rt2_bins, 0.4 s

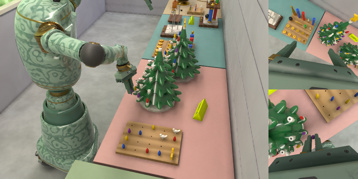R 443 -266 139, 24 -20 -95, -66 -75 -1, 12. L 599 278 404, 50 -4 -87, -6 -100 1, 110. Base. Camera 399 -1304 901, 5 81 -59, 100 -6 -1

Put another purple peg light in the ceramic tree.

0 131 198 145 127 128 111 241 128 128 128 128 128 128 0 128 128 128
